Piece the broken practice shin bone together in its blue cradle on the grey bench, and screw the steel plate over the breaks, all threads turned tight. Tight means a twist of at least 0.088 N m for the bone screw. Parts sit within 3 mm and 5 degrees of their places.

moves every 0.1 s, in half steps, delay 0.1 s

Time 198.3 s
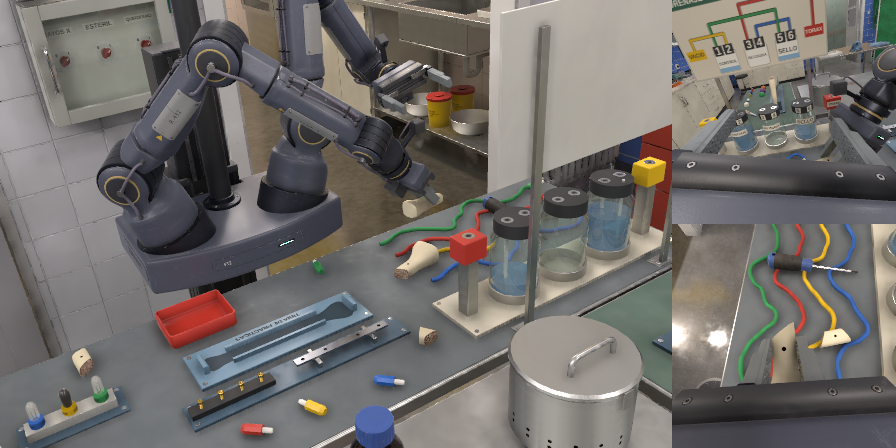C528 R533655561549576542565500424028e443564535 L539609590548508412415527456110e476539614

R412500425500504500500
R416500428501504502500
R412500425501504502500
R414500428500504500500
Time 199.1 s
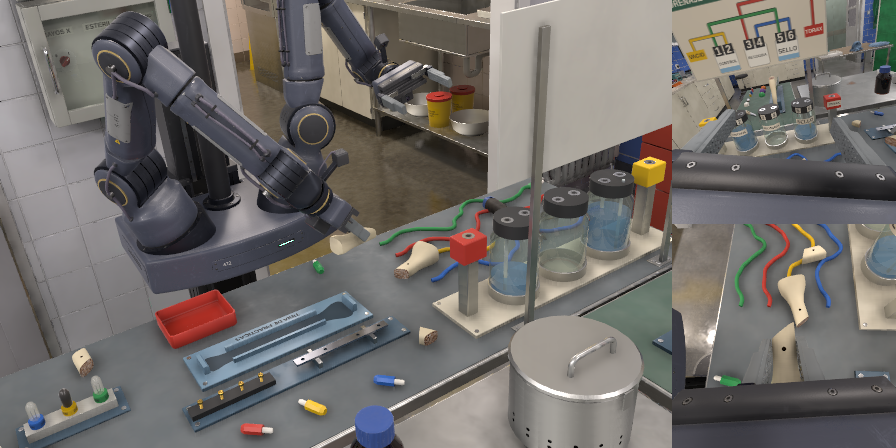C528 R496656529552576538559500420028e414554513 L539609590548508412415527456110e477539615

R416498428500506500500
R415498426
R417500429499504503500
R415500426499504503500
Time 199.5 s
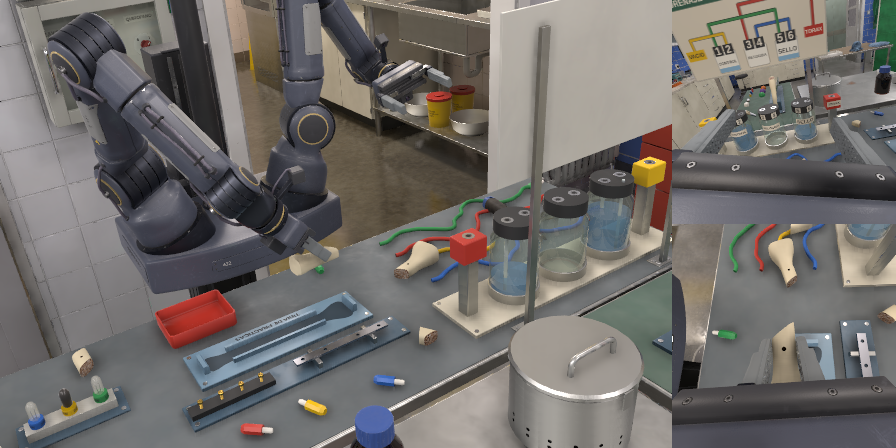C528 R480656515554576537557500418028e398552509 L539609590548508413415527456110e477539615

R416500428500504500500
R416500428500504500500
R416502428500504500500
R415504426500504500500
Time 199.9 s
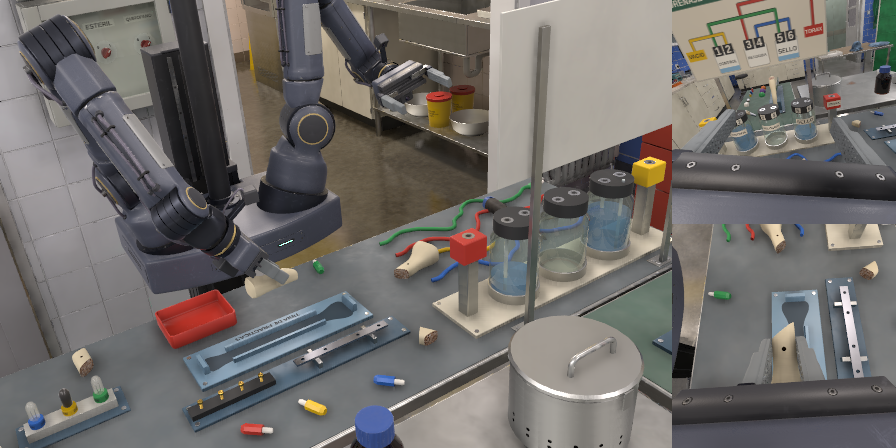C528 R461656499554576535554500416028e387552508 L539609590548508413415527456110e477539615

R423520433500504500500
R435544445
R455562462500502500500
R475566481e500538453
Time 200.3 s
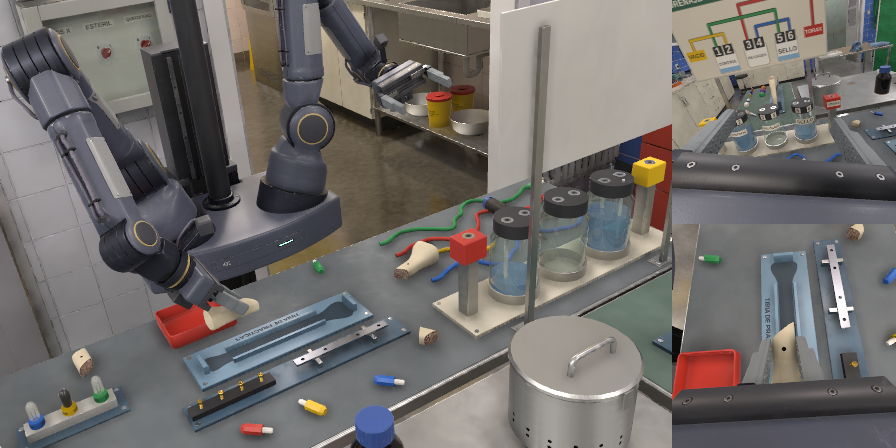C528 R444662484556576534552500414028e381555504 L539609590548508413415527456110e477539615

R490550494498502501500e499528467
R497522499
hold
hold
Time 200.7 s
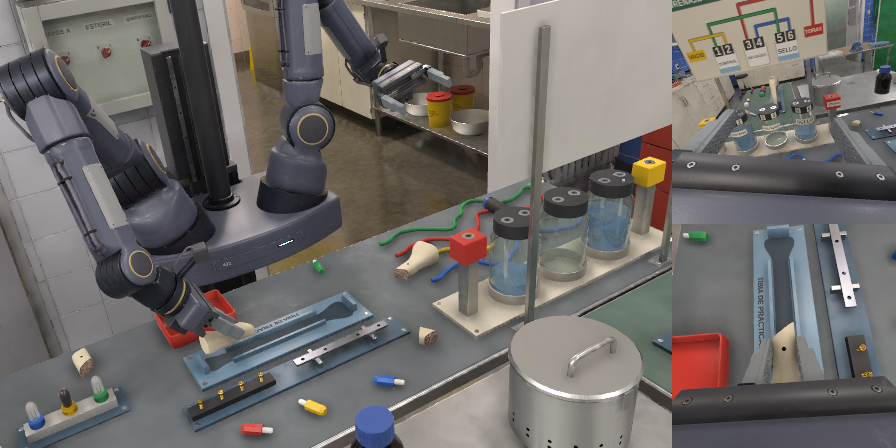C528 R441671482556576533551500414028e381561496 L539609589548508413415528456110e477539615

hold
hold
R501498502
R502498504
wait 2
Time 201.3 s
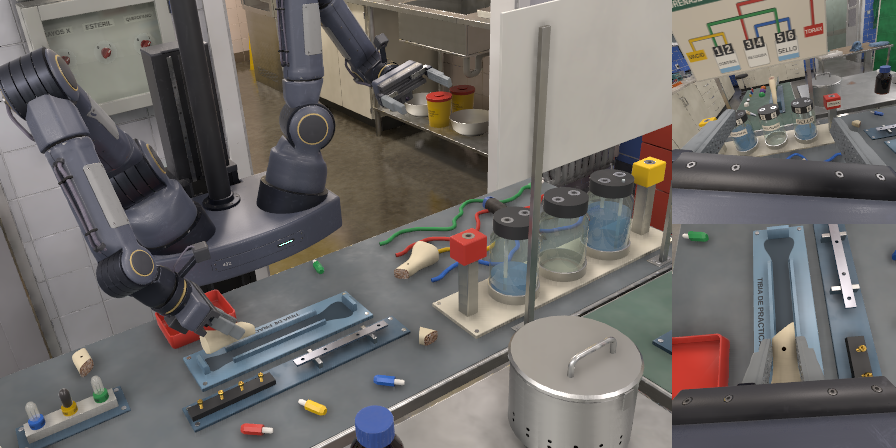C528 R442671482556576533551500414028e382561496 L539609590548508413415527456110e477539615

hold
R498502501
R498506501
R499508498
R499510498
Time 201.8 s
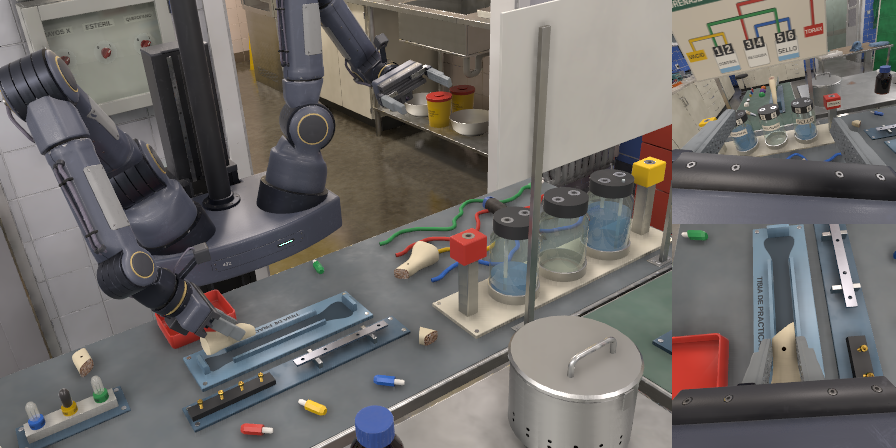C528 R442672482556576533551500414028e382561496 L539609590548508413415527456110e477539615

R500510500
R500510500499502503500
R498510501
R496510502500500500500
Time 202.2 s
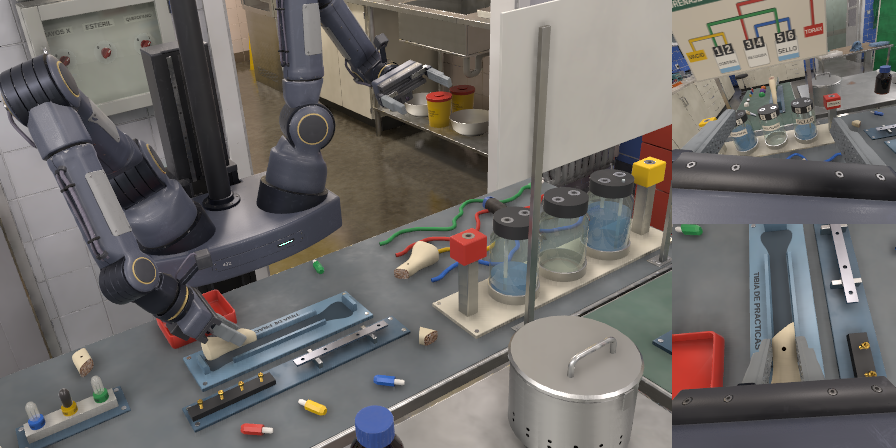C528 R442675482555577532550500413028e382563494 L539609590548508413415528456110e477539615

R496510500
R497510499
R498510501
R498510501
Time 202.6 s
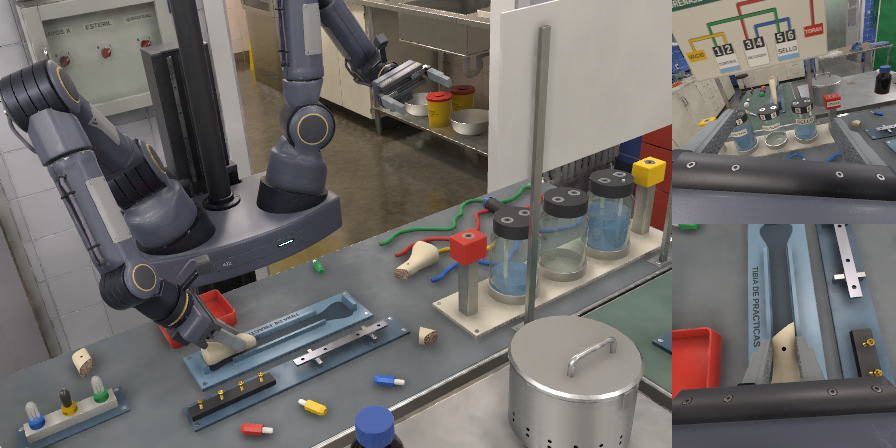C528 R441677482555577532550500414028e383564493 L539609590548508413415528456110e477539615

R498510501
R498508501
R498504501
R498498501
hold
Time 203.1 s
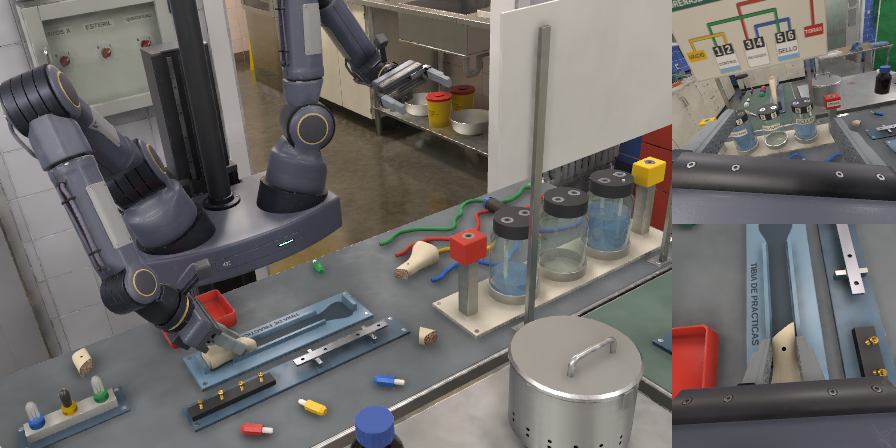C528 R441679482555577532550500414028e383566491 L539609590548508413415528456110e477539615

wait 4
R499498503500500500519
hold
hold
hold
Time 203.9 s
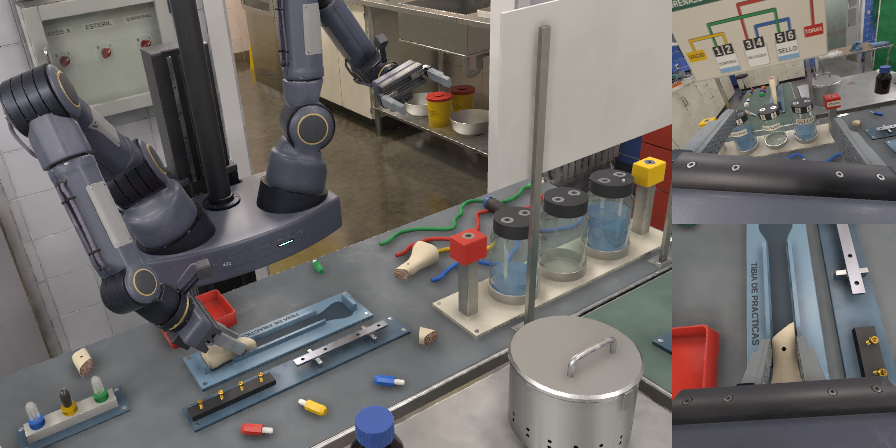C528 R441679482555577532550500414036e383566491 L539609590548508413415528456110e477539615

hold
hold
R498486501
R498458501500498500500
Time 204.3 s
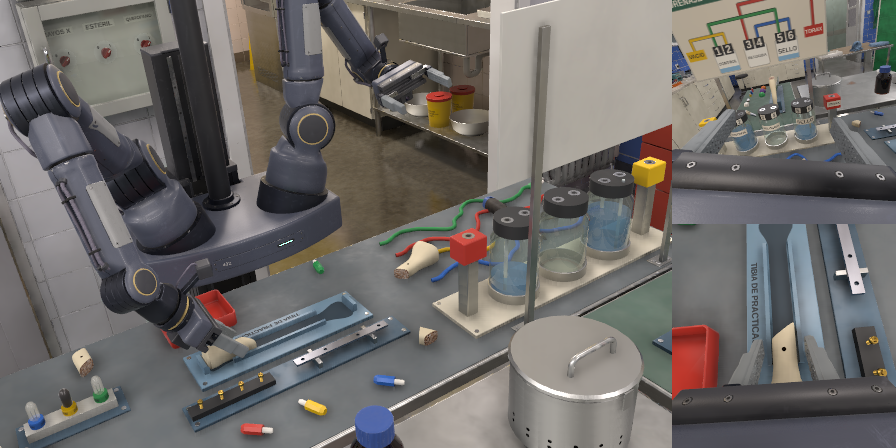C528 R441678482555577532550500414047e383566492 L539609590548508413415528456110e477539615

R493432504498488501500
R481416507498470501500
R459416507498454501500
R430436507499448503500
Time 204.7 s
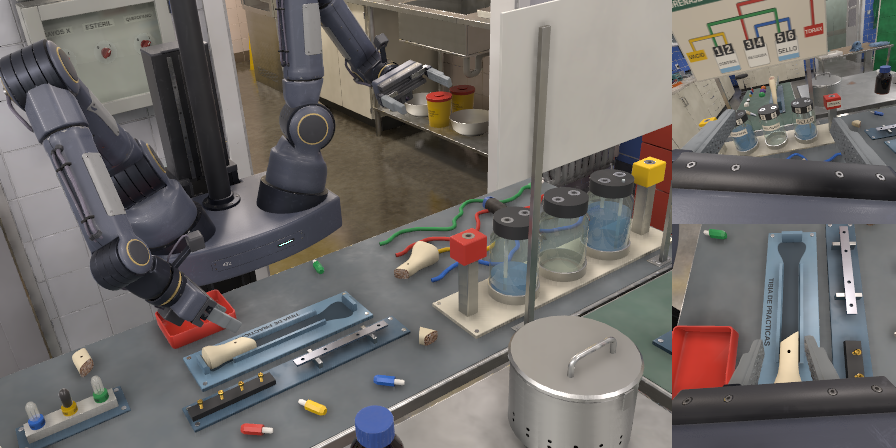C528 R438663482550577539563499422047e382558499 L539609590548508413415527456110e477539615

R412462507499446503500
R405484506501444502500
R407496505501444502500
R409500504498444501500
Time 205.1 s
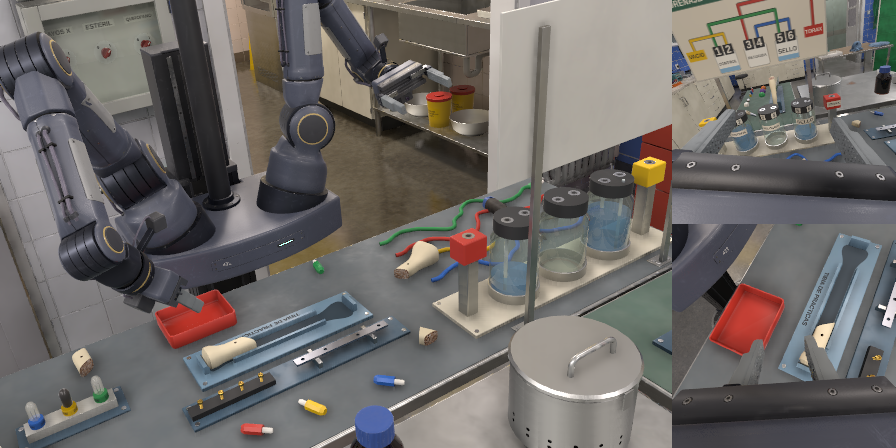C528 R420656483529578555588500453047e378556502 L539609590548508413415527456110e477539615

R411500504498446501500
R411500504498446501500
R410500502498444501500
R407500501498444501500
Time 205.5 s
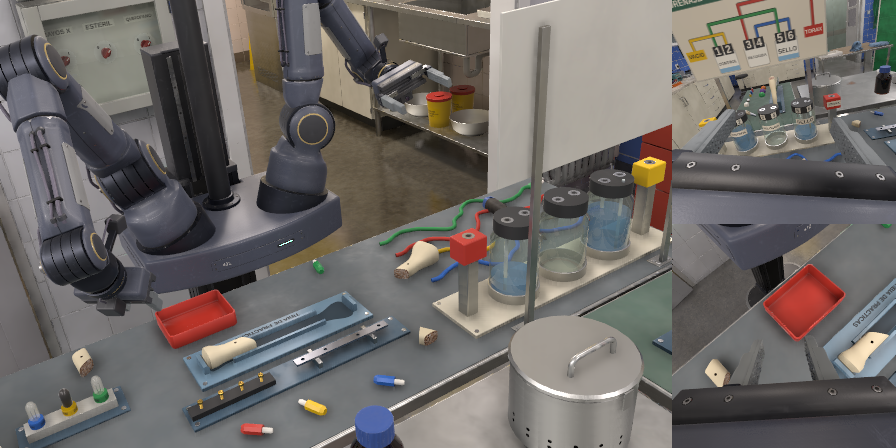C528 R401656484505579561600500492047e377557502 L539609590548508413415528456110e477539615

R406502499498444501500
R403508498497444499500
R406520499497446499500
R417540498498452501500
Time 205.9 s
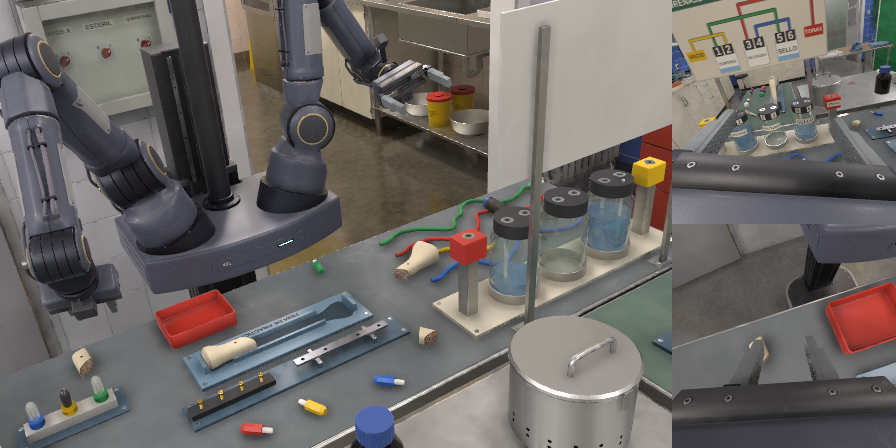C528 R383657484483580557596500528047e374556504 L539609590548508413415528456110e477539615

R439556498498460501500
R468560498498472501500
R485548501498484501500
R496522502
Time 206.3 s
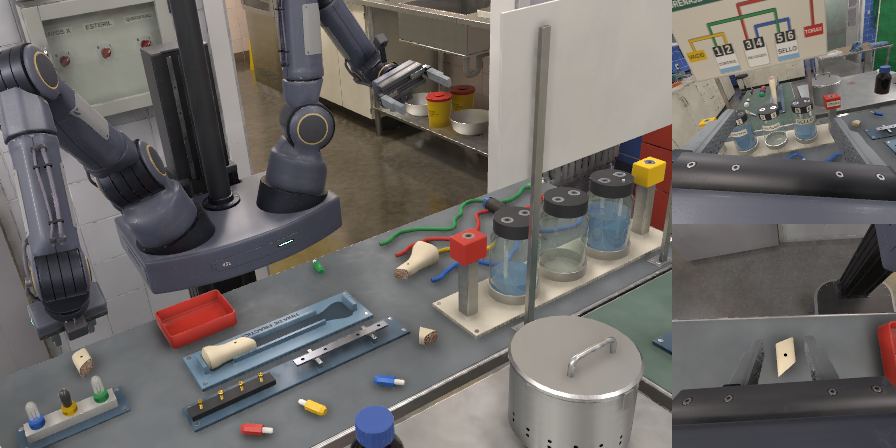C528 R369669483466581549582500557047e373559500 L539609590548508413415528456110e477539615

hold
hold
R502516499
R502532499499500498500
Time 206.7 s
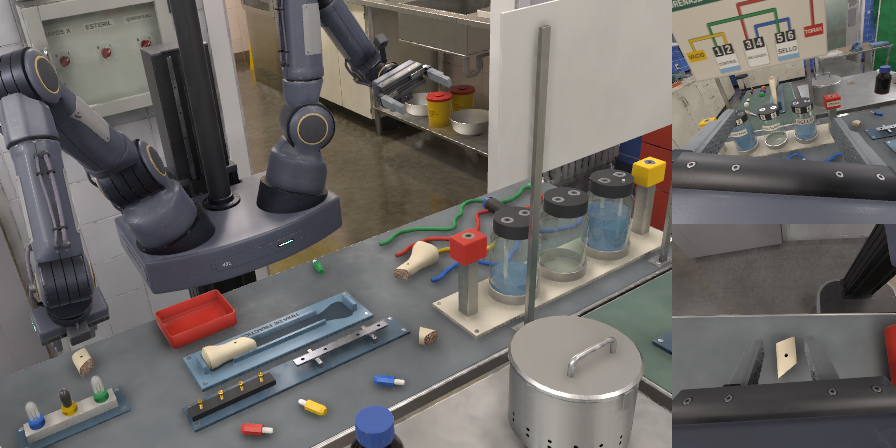C528 R369671483466581548582501557047e374560498 L539609590548508413415528456110e477539615

R502536499
R502532499
R500526500
R500520500
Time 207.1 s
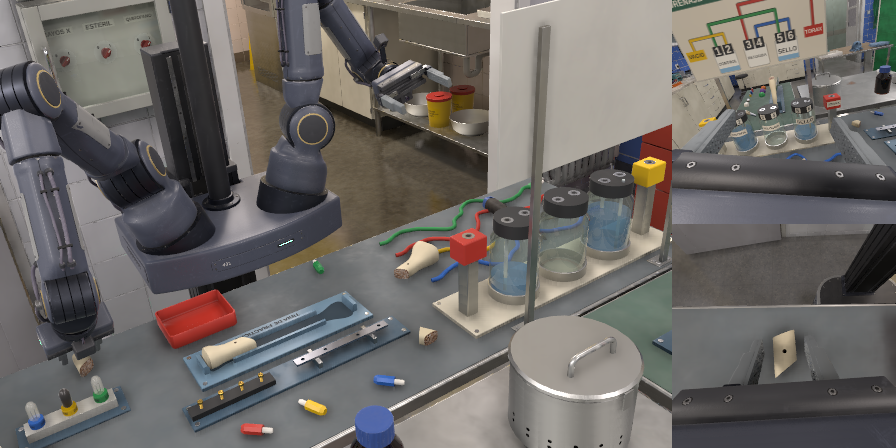C528 R369678483466581548582500557047e375564494 L539609590548508413415528456110e477539615

R499510503
R499504503
hold
hold
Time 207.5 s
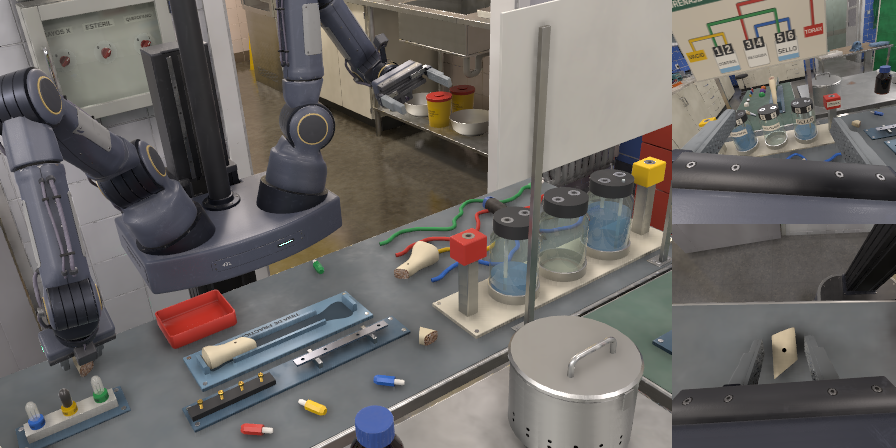C528 R369681483467581548582500557047e375566492 L539609590548508413415528456110e477539615

R501498502500500500460
R501498502500500500460
R500498500500500500460
hold
R499500503500500500466
hold
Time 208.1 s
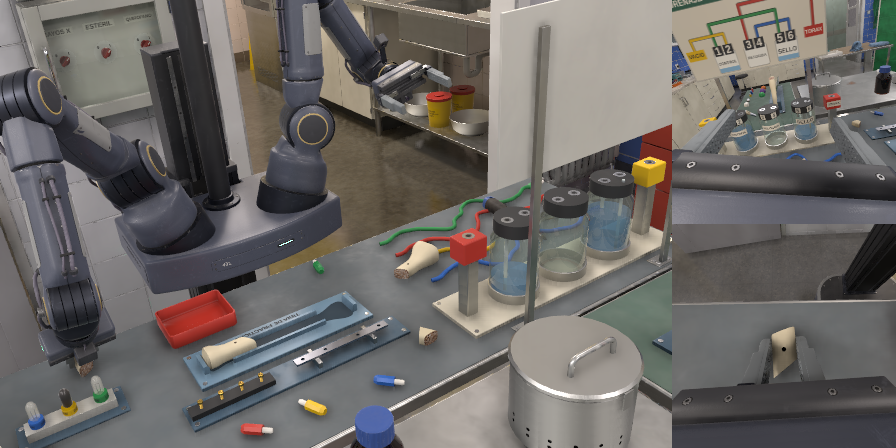C528 R370681483466581548582500557028e376566492 L539609590548508413415528456110e477539615

R499494503
R499468503500502500500
R502438504500506500500
R512414505500520500500
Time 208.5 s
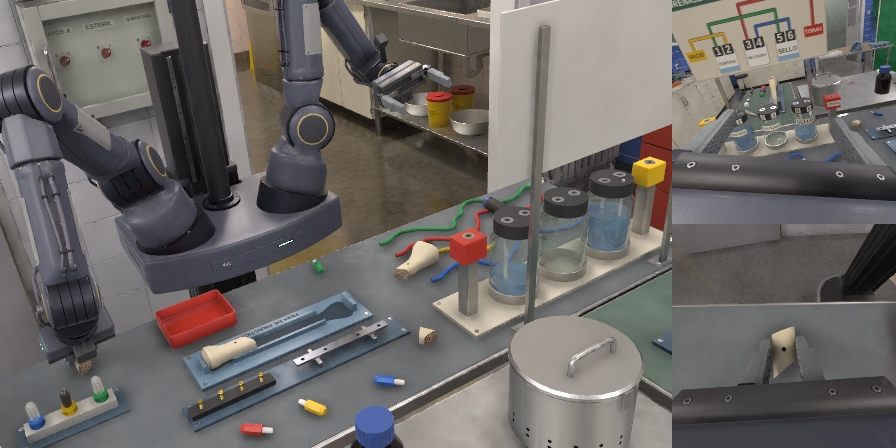C528 R369680483467581548582500557027e375564494 L539609589548508413415528456110e477539615

R526402507500536500500
R555418509500546500500
R584440513500552500500
R605468514502554499500
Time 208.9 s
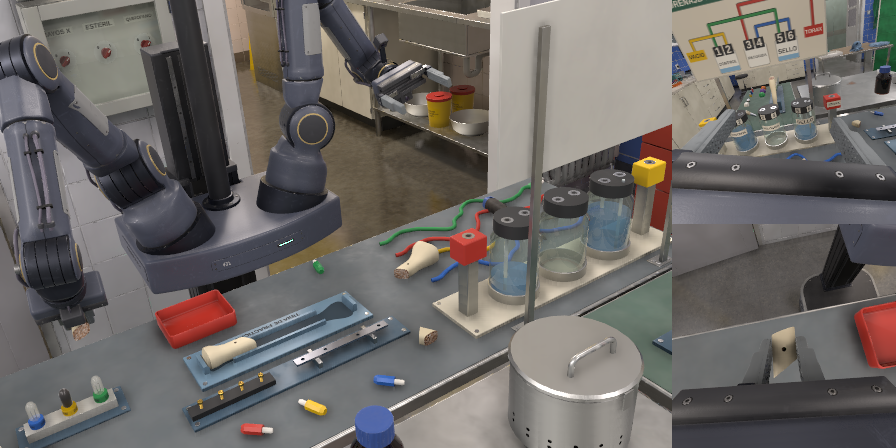C528 R376660484479582554593500536027e373556504 L539609590548508413415528456110e477539615

R611488513502556499500
R610498511502558499500
R610500511499558498500
R610500511499558498500
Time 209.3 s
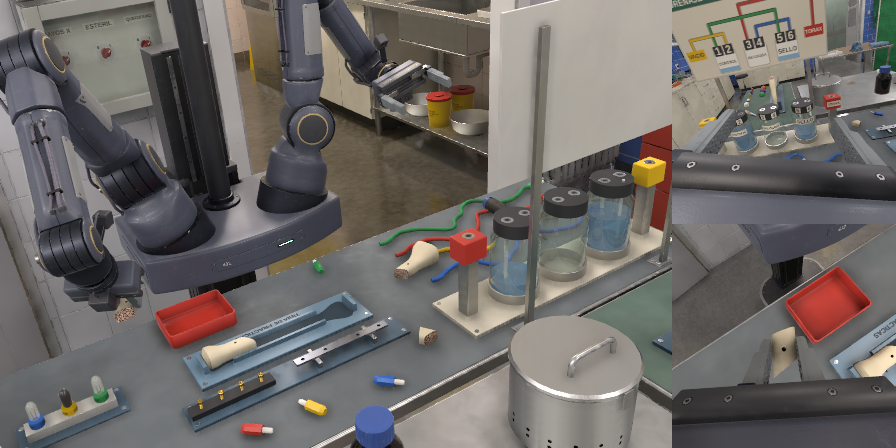C528 R396656486499581558600500501027e376555505 L539609590548508413415528456110e477539615

R609500509499560498500
R611500508500560500500
R611500508500558500500
R610504507499556498500
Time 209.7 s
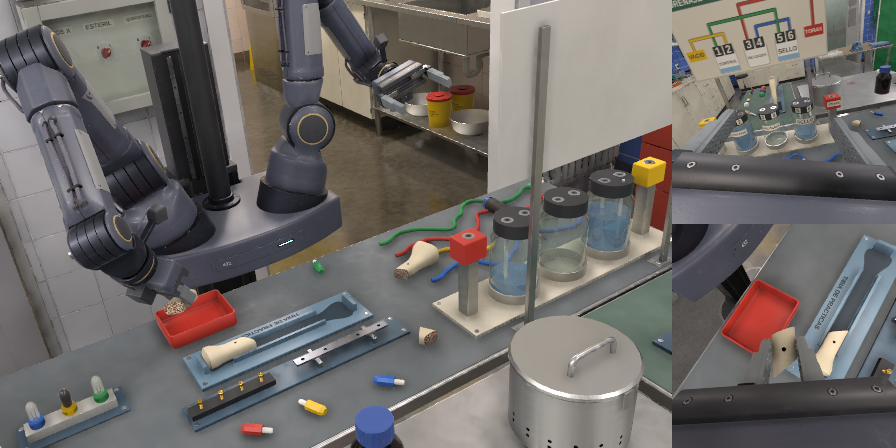C528 R420656487524581553591500459027e379554506 L539609590548508413415528456110e477539615

R609512505499554498500
R594534505499550498500
R575556503499544498500
R545564500499530498500
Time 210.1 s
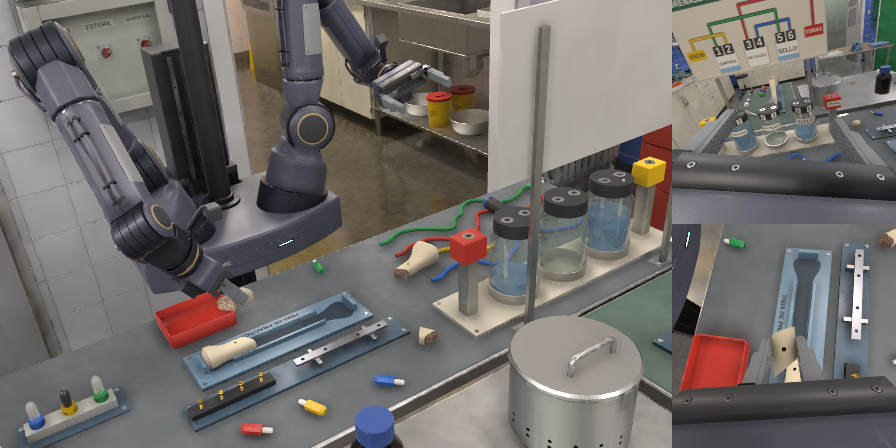C528 R446659488545581538564500423027e384554505 L539609590548508413415527456110e477539615

R520562499498518501500
R504538498498510501500
R498512501
hold
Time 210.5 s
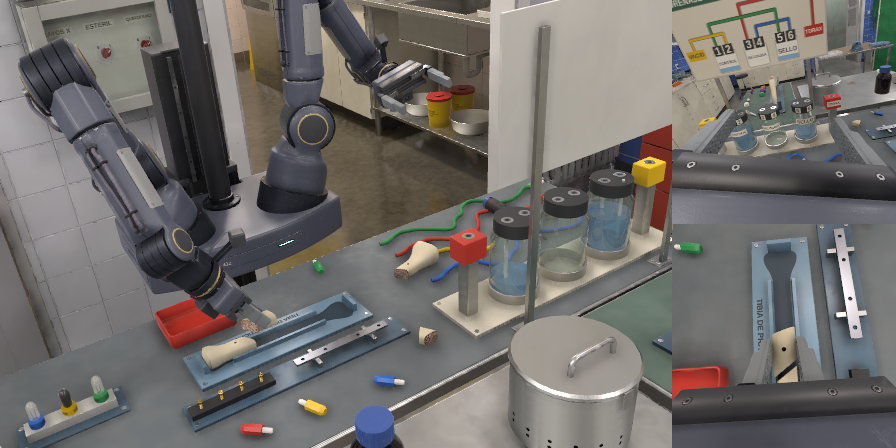C528 R452671488550581530551500414027e389559499 L539609589548508413415527456110e477539615

hold
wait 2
R496500500
R496504500
R497508499
